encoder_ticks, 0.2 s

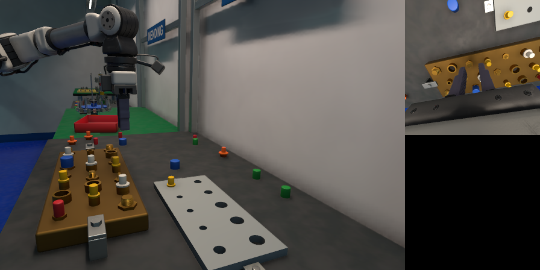R joints -78 101 72 125 70 98 131, 600 81 134, 1 -1 -100, -4 -100 1, 26. Torso joints 584. Base. Camera 492 -553 256, 44 87 -23, 90 -44 3
1166,3196,2864,3471,2848,3160,3543,26,584,0,0,2048

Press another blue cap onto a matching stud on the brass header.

1196,3191,2890,3428,2873,3155,3561,38,584,0,0,2048
